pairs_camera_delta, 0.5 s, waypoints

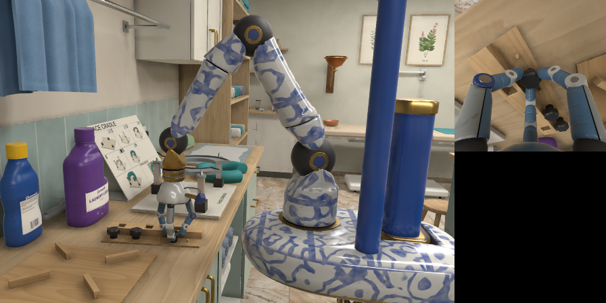R -144 219 1010, -2 98 20, -90 7 -43, 27, tips 0 -21 146, 19 11 146, -19 12 146. Base. Camera 452, 2 -98 -20

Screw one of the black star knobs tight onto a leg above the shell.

position x=+1 y=-43 z=-6 grip=-15 thumb thumb_x=+0 thumb_y=+11 thumb_z=-5 index index_x=-13 index_y=-7 index_z=-7 middle middle_x=+14 middle_y=-9 middle_z=-7 | base forward=+0 left=+0 turn_left=+0.0
